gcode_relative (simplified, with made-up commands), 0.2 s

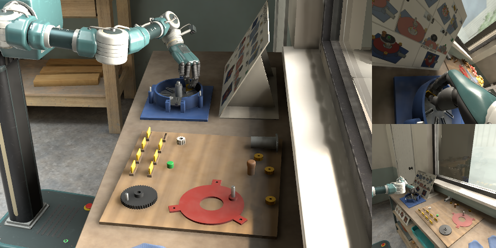R 575 94 51, 4 -19 -98, 82 -55 14, 0, tips 14 39 124, 24 54 126, 6 55 125, -10 43 56, -22 42 51. Base. Camera 1097 -1705 906, -25 84 -47, 96 27 -3

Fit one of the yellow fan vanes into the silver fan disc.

G91 G1 X0.2 Y-1.9 Z-2.2 A5.0 B0.3 C-0.1 S0.0
